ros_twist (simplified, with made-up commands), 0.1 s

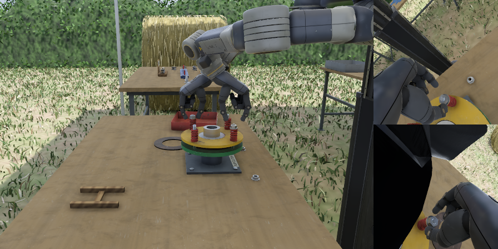R 504 -55 152, 0 0 -100, 100 6 0, 14, tips 15 26 124, 15 67 125, 6 43 72, -10 40 65, -21 39 59. L 382 68 177, 0 0 -100, 99 -13 0, 20, tips 15 -22 124, 15 -72 125, 6 -44 74, -10 -40 66, -22 -39 59. Base. Camera 552 992 424, -3 -96 -28, -100 3 -1

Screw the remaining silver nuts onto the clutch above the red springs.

right_twist: {linear: {x: 0.000, y: 0.000, z: 0.000}, angular: {x: -0.06, y: 0.02, z: 1.60}}
right_gripper: {position: 0.014}
right_thumb: {thumb_x: 0.000, thumb_y: 0.000, thumb_z: 0.000}
right_index: {index_x: 0.000, index_y: 0.000, index_z: 0.000}
right_middle: {middle_x: -0.001, middle_y: 0.010, middle_z: 0.005}
right_ring: {ring_x: 0.000, ring_y: 0.000, ring_z: 0.000}
right_little: {little_x: 0.000, little_y: 0.000, little_z: 0.000}
left_twist: {linear: {x: -0.008, y: 0.052, z: 0.007}, angular: {x: 0.02, y: -0.02, z: 1.40}}
left_gripper: {position: 0.020}
left_thumb: {thumb_x: 0.000, thumb_y: 0.000, thumb_z: 0.000}
left_index: {index_x: 0.000, index_y: 0.000, index_z: 0.000}
left_middle: {middle_x: 0.000, middle_y: 0.000, middle_z: 0.000}
left_ring: {ring_x: 0.000, ring_y: 0.000, ring_z: 0.000}
left_little: {little_x: 0.000, little_y: 0.000, little_z: 0.000}
cmd_vel: {linear: {x: 0.000, y: 0.000}, angular: {z: 0.00}}
